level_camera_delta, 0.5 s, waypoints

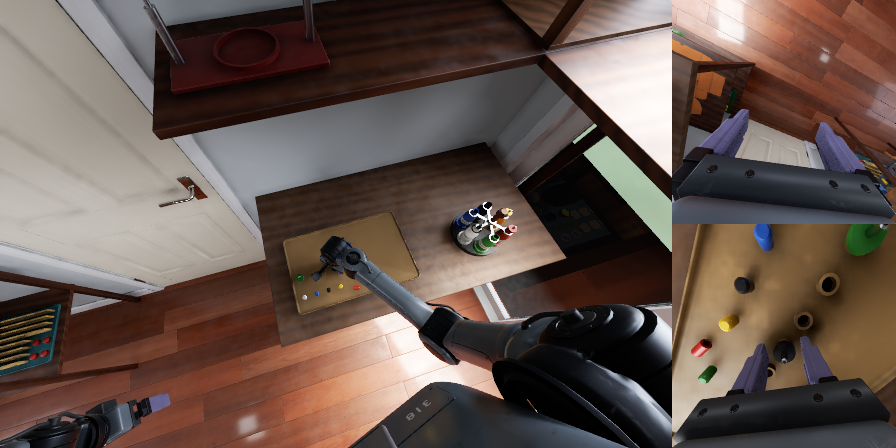R -4 921 237, 0 100 0, -85 0 52, 46. L -447 691 -168, 0 100 0, -85 0 -52, 94. Base. Head -31 66. Camera 943, 0 91 41, 100 0 0

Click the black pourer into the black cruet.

R501504500500500500460 L500500500 B500500500 E501500
